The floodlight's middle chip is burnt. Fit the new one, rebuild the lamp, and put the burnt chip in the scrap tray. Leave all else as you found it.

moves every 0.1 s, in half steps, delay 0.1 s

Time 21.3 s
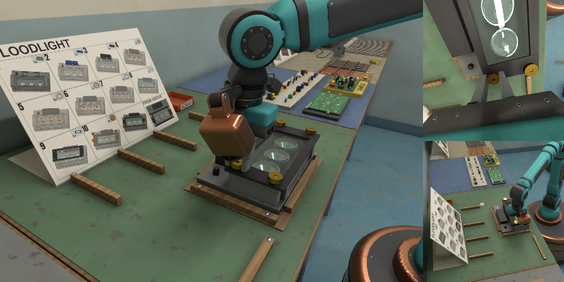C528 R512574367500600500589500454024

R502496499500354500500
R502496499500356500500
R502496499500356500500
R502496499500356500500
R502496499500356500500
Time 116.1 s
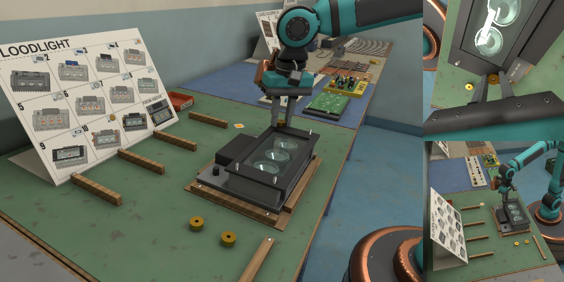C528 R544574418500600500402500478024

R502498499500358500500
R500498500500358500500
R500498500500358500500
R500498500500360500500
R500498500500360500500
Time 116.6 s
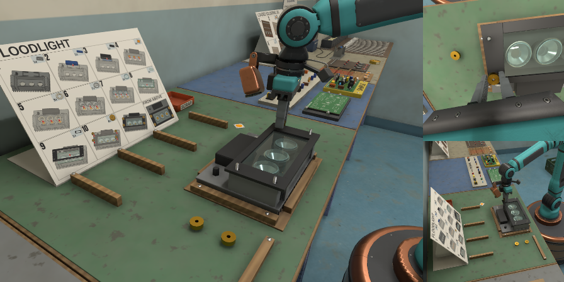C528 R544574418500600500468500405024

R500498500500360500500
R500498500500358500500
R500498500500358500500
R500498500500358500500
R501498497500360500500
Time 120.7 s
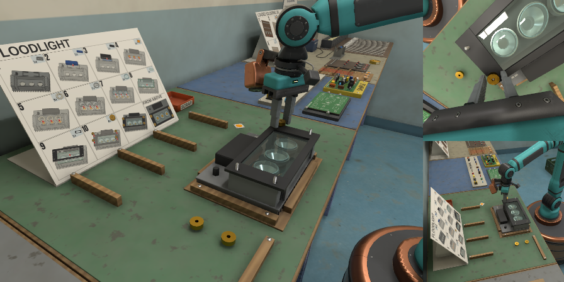C528 R544574418500600500411500454032

R502498499500644500500
R503498501500644500500
R503496501500644500500
R502496499500644500500
R502496499500644500500
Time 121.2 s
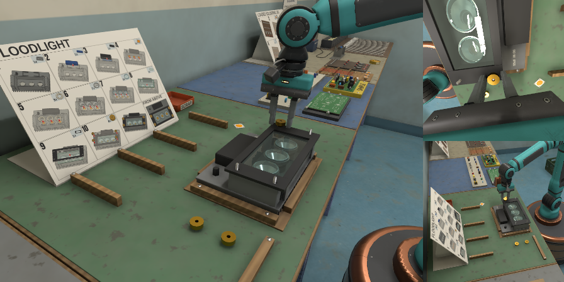C528 R544574418500600500422500562032

R502498499500644500500
R502498499500612500500
R502498499500566500500
hold
hold
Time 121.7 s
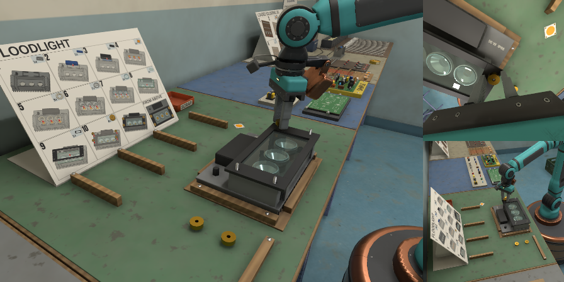C528 R544574418500600500488500599032

hold
hold
R504498501498494501468
R504498501498482501500
R504498499500444500500
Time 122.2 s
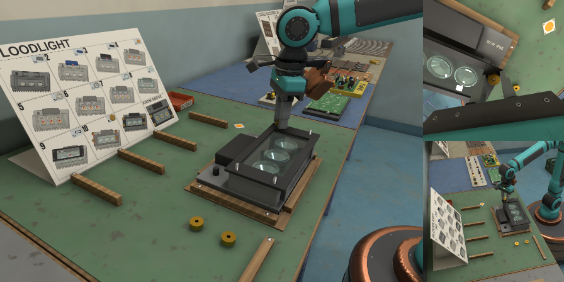C528 R544574418500600500491500600025

R504498499500402500500
R504498499500372500500
R504498501500360500500
R503498501500356500500
R503498501500356500500
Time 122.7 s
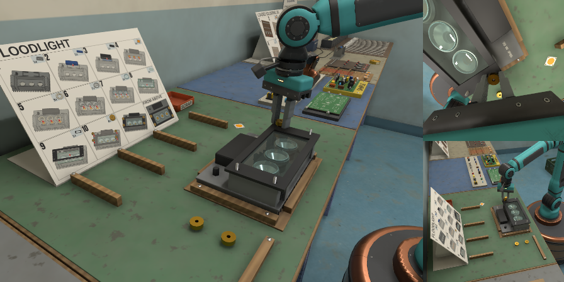C528 R544574418500600500432500573024

R503498501500356500500
R503496501500356500500
R503496501500356500500
R501496502501354502500
R501496502501354502500
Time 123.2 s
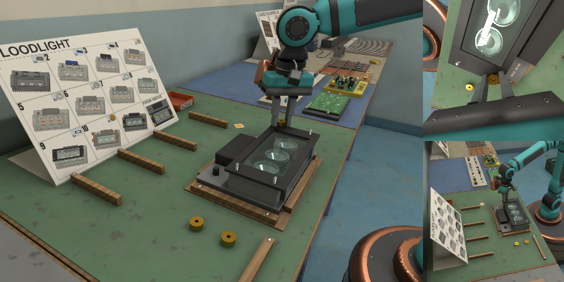C528 R544574418500600499405500468024

R501498502501356502500
R501498502501356502500
R500498500501356502500
R500496500501354502500
R500496500501354502500
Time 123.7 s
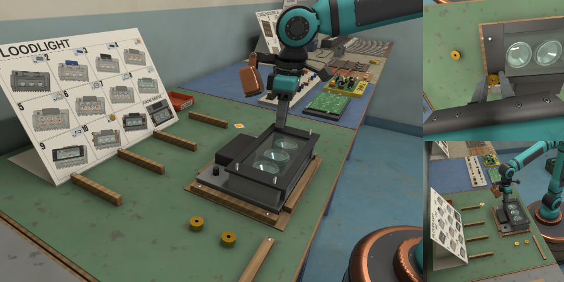C528 R544574418501600500470500405024

R500496500501356502500
R500498500499356503500
R500498500498356501500
R499498498498356501500
R499498498500356500500
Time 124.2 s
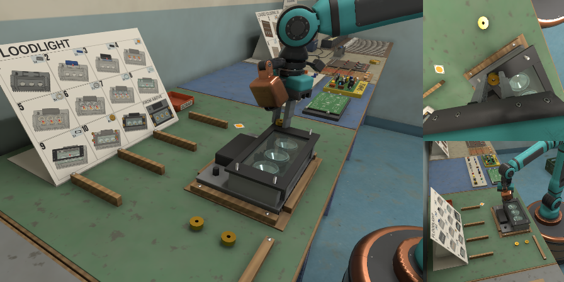C528 R544574418500600500575500434024

R501496497500354500500
R501496497500354500500
R501498497500354500500
R501498497500356500500
R501498497500356500500
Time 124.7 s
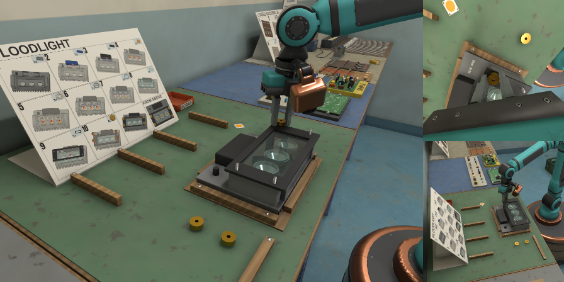C528 R544574418500600500598500522024

R501498497500358500500
R503498497500388500500
R504498499500434500500
R504498499500472500500
hold
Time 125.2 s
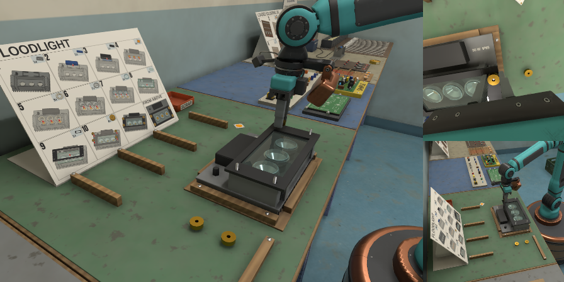C528 R544574418500600500546500589024

hold
hold
R504498499500506500510
R504498499500518500508
R504498499500558500500
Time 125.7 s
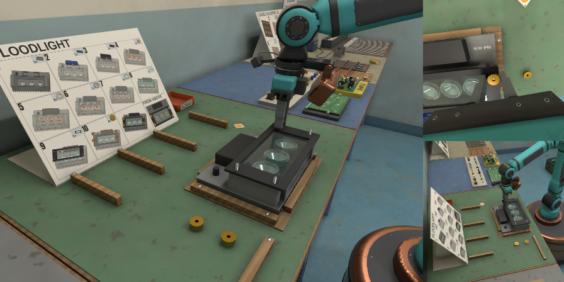C528 R544574418500600500543500590034

R502496499500598500500
R502496499500628500500
R502496499500640500500
R502498499500644500500
R503498501498644501500
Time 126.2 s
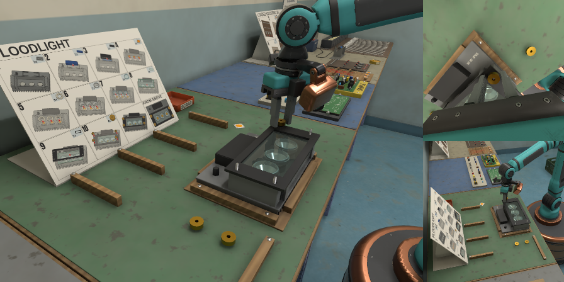C528 R544574418500600500593500536032

R503498501498644501500
R503498501501644502500
R502498499500644500500
R504498499500644500500
R504496499500644500500
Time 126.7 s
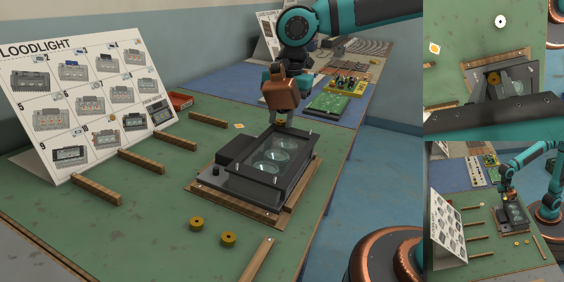C528 R544574418500600500578500437032

R504496499500644500500
R502496499501644502500
R502498499501644502500
R502498499500646500500
R502498499500646500500
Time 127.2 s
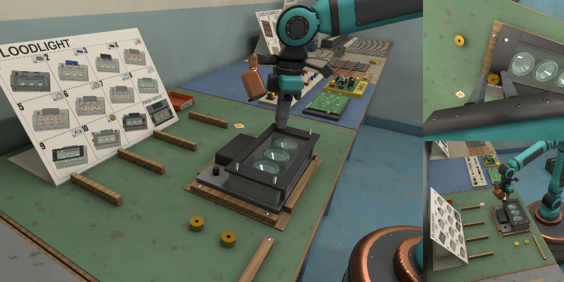C528 R544574418500600500475500403032

R502498499500644500500
R503498501500644500500
R503496501500644500500
R502496499500644500500
R502496499502644499500
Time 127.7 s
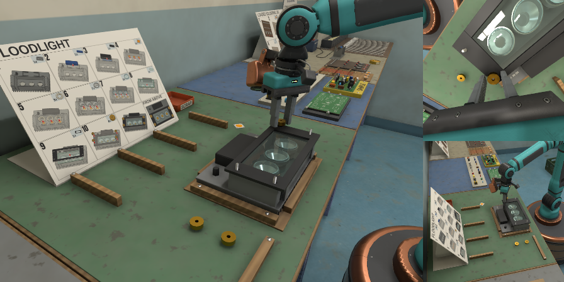C528 R544574418500600499407499464032

R504498499500644500500
R504498499500644500500
R502498499500644500500
R502498499499644498500
R502498499499644498500
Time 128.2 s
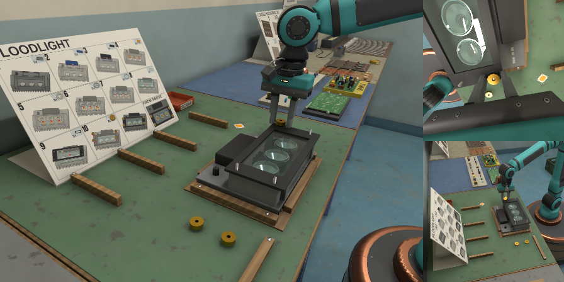C528 R544574418500600500429500570032

R503498501500644500500
R503496501500612500500
R503496501500566500500
hold
R502498499
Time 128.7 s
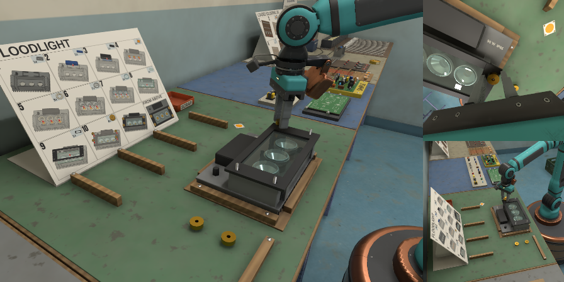C528 R544574418500600500490500599032

hold
hold
R504498499500494500468
R502498499500482500500
R502498499500444500500
R502496499500404500500
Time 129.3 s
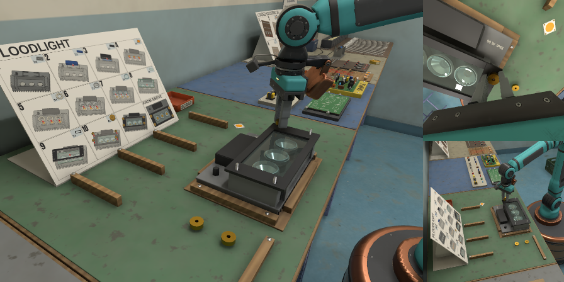C528 R544574418500600500488500599023

R502496499500374500500
R502496499500360500500
R502496499500356500500
R502496499500356500500
R503496501500356500500
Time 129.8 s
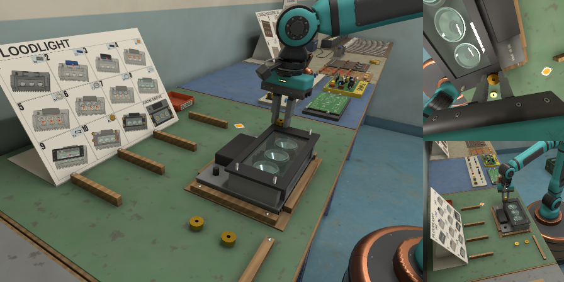C528 R544574418500600500413500549023

R503496501500356500500
R503496501500354500500
R502496499500356500500
R502496499500356500500
R502496499500356500500
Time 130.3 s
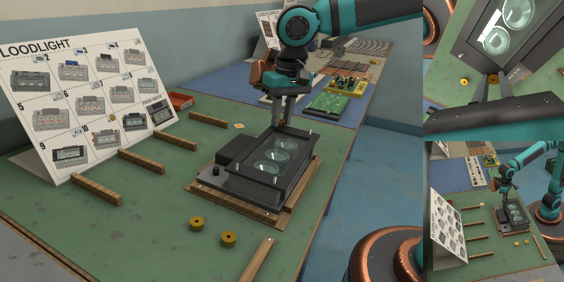C528 R544574418500600500409500458023

R502496499500354500500
R502496499500354500500
R502496499500356500500
R502496499500356500500
R502496499500356500500
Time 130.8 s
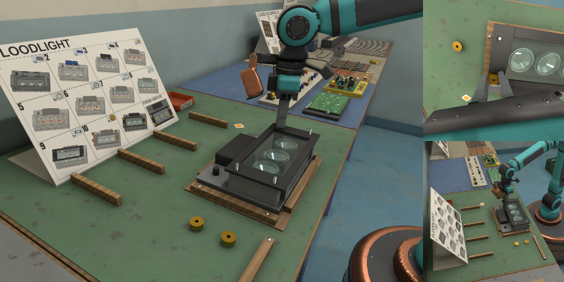C528 R544574418500600500491500400023

R502496499500356500500
R502496499500356500500
R502496499500356500500
R502496499500354500500
R502496499500354500500
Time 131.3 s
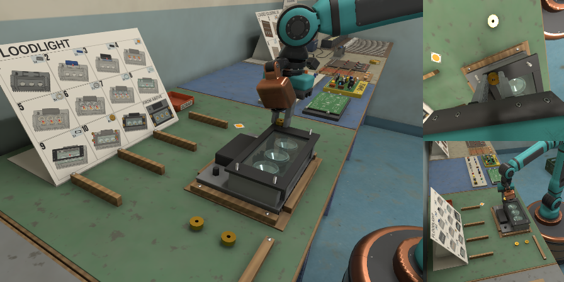C528 R544574418500600500587500451023

R502496499500356500500
R502496499500356500500
R502496499500356500500
R502496499500356500500
R502496499500356500500
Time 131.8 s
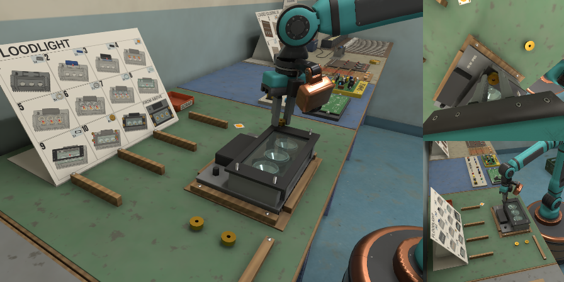C528 R544574418500600500586500551023

R502496499500388500500
R502496499500434500500
hold
hold
hold
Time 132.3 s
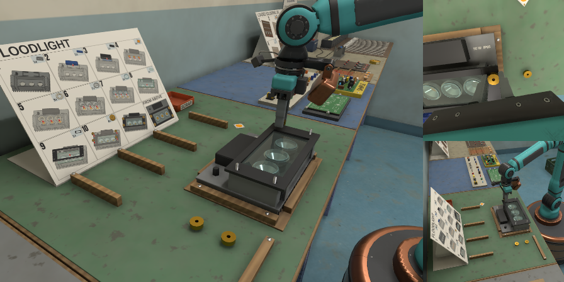C528 R544574418500600500543500590023

hold
R502498499500506500510
R502498499500518500509
R502498499500556500500
R503498501500596500500
R504496501500626500500
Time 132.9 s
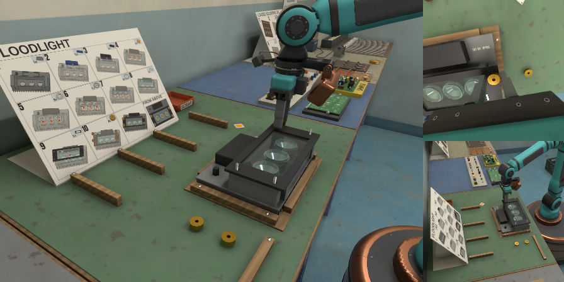C528 R544574418500600500558500581032

R504496501500640500500
R504496499500644500500
R502498499500644500500
R502498499500644500500
R502498499501644502500
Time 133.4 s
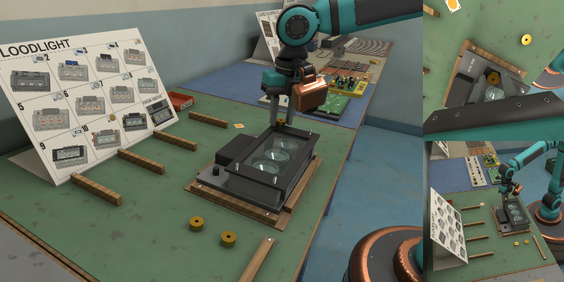C528 R544573418500600500600500505032

R502498499501644502500
R502498499501644502500
R503498501500644500500
R503498501500644500500
R504496499500644500500
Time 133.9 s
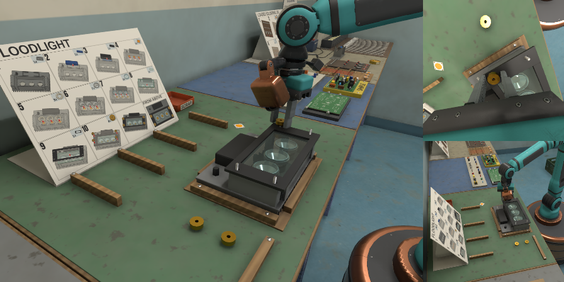C528 R544574418500600500555500416032

R504496499500646500500
R504496499501646502500
R502498499501644502500
R502498499500644500500
R502498499500644500500
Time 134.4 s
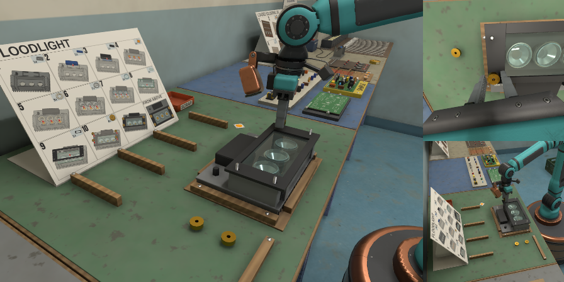C528 R544574418500600500455500411032

R502498499500644500500
R502498499500644500500
R502496499500644500500
R503496501500644500500
R503496501500644500500
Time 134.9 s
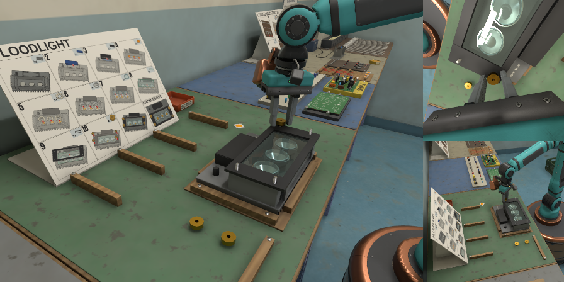C528 R544574418500600500400500505032

R502498499500644500500
R502498499500644500500
R502498499499644498500
R504498499499644498500
R502498499500612500500
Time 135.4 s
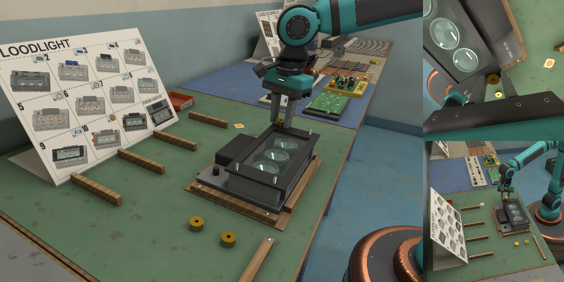C528 R544574418500600500445500583032

R502498499500566500500
hold
R503496501500508500500
hold
hold
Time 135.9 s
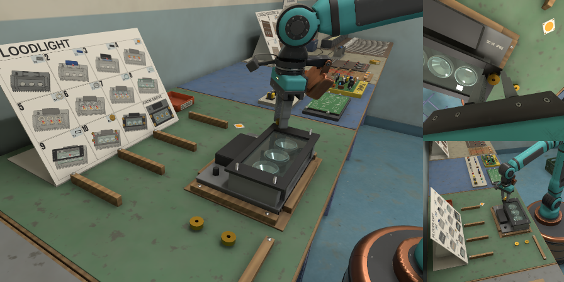C528 R544574418500600500491500600032

R504498499
R504498499500498500468
R502498499500492500500
R502498499500476500500
R502498499500436500500
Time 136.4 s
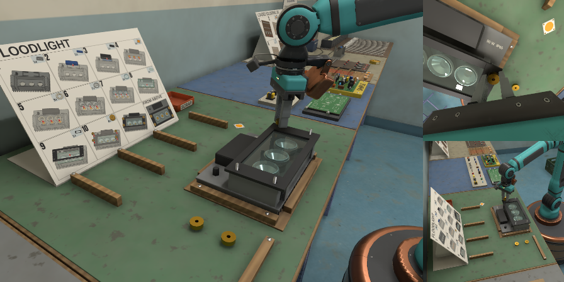C528 R544574418500600500489500599024

R502498499500396500500
R502498499500368500500
R502498499500358500500
R502498499500356500500
R502498499500356500500
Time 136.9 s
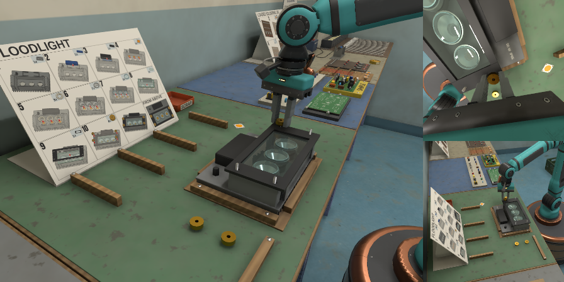C528 R544574418500600500416500554024

R502498499500356500500
R502498499500356500500
R502498499500356500500
R502498499500356500500
R502498499500356500500
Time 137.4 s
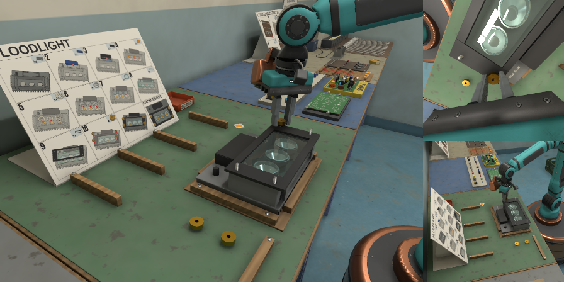C528 R544574418500600500411500454024

R502498499500356500500
R502498499500356500500
R502498499500354500500
R502498499500354500500
R502498499500356500500
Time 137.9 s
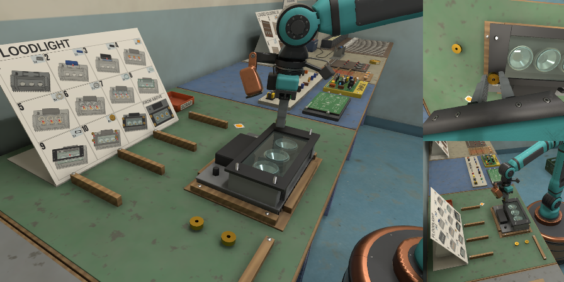C528 R544573418500600500484500401024

R502498499500356500500
R502498499500356500500
R502498499500356500500
R502498499500356500500
R502498499500356500500
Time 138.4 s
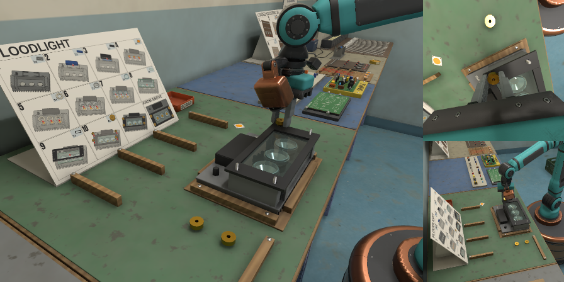C528 R544573418500600500584500445024

R502498499500354500500
R502498499500354500500
R502498499500356500500
R502498499500356500500
R502498499500356500500
